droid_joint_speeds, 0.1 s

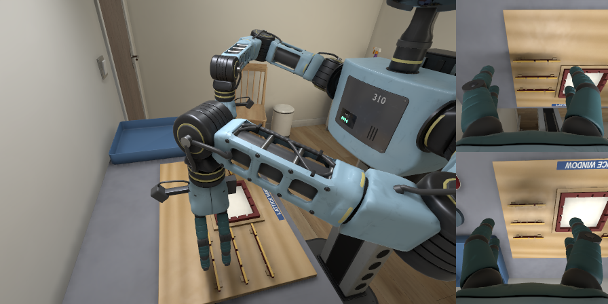R joints 113 46 -108 106 -75 85 147, 460 -167 154, 0 -1 -100, 0 100 -1, 112, tips 19 -66 131, 19 66 131, -19 66 131, -19 -66 131. L joints 89 30 -78 73 85 -101 132, 566 177 151, 0 0 -100, 0 -100 0, 112, tips 19 66 131, 19 -66 131, -19 -66 131, -19 66 131. Torso joints 693. Base. Camera 601 461 518, -20 -81 -55, -97 23 2

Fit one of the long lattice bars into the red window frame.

[-0.01, -0.15, 0.01, -0.08, 0.02, 0.01, 0.06, 0.00, 0.000, 0.000, 0.000, 0.000, 0.000, 0.000, 0.000, 0.000, 0.000, 0.000, 0.000, 0.000, -0.03, 0.08, 0.01, -0.02, 0.01, 0.03, -0.10, 0.00, 0.000, 0.000, 0.000, 0.000, 0.000, 0.000, 0.000, 0.000, 0.000, 0.000, 0.000, 0.000, 0.000, -0.002, -0.009, -0.01]
